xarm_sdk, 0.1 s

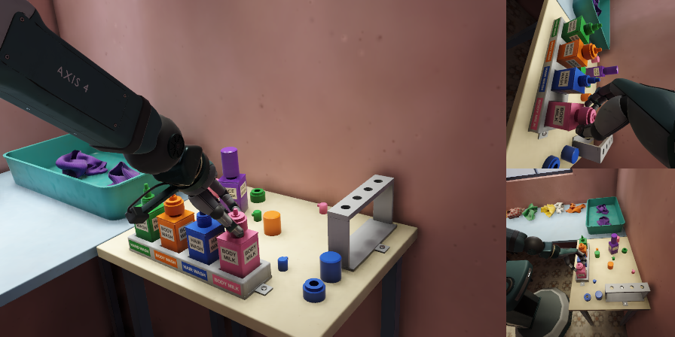R 508 83 917, 41 -36 -84, 67 74 0, 39, tips 15 20 125, 24 74 126, 6 73 126. Base. Camera 7 -395 1269, 71 61 -35, 63 -78 -7
arm.set_servo_cartesian([508.0, 82.6, 917.3, 179.9, 33.0, 138.0])
arm.set_gripper_position(343)
arm.move_thumb(15.1, 19.8, 124.6)
arm.move_index(23.9, 73.7, 125.9)
arm.move_middle(6.1, 73.4, 125.6)
base.move(0.0, 0.0, 0.0)

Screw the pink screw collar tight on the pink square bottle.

arm.set_servo_cartesian([507.9, 82.2, 917.3, 179.9, 32.8, 138.0])
arm.set_gripper_position(319)
arm.move_thumb(15.2, 22.7, 124.6)
arm.move_index(23.9, 70.2, 125.9)
arm.move_middle(6.1, 70.4, 125.6)
base.move(0.1, 0.0, 0.0)
